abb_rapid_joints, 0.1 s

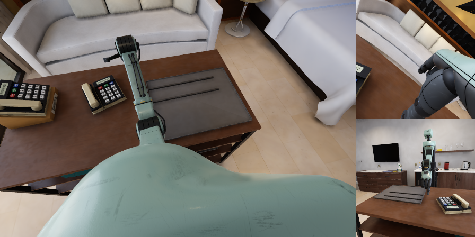R joints 2 39 86 1 -78 -2, 826 -4 947, 17 -1 -99, 99 0 17, 82, tips 20 -13 148, 19 125 148, 8 52 89, -14 49 80. Torso joints 564. Base. Head -20 60. Camera 92 -23 1527, 46 -17 -87, -35 -94 0
MoveAbsJ [2.1,38.9,86.3,1.1,-78.3,-1.7], vmax, fine, tool0;
g_MoveTo 82.4;
Set_thumb [19.7,-12.9,147.5];
Set_index [19.4,124.7,148.5];
Set_middle [7.7,52.5,89.5];
Set_ring [-13.5,48.6,80.2];
Set_torso [564.5];
Set_base [0.0,0.0,0.0];
Set_head [-20.2,60.4];

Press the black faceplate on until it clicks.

Stop;
